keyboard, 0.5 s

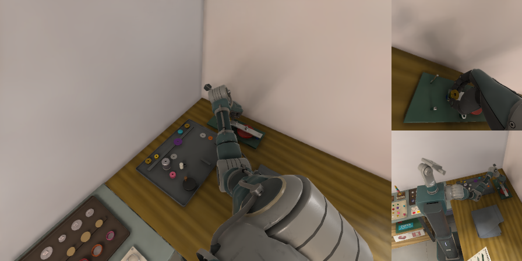R 168 626 643, -2 100 1, 83 1 56, 20, tips 16 30 124, 24 64 125, 6 65 125, -10 43 56, -22 42 51. Base. Head -46 48. Camera 683, 0 75 67, 100 0 0

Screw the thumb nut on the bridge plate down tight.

> s1 e23 z3 thumb 0 -13 3 index 1 6 1 middle 0 6 1
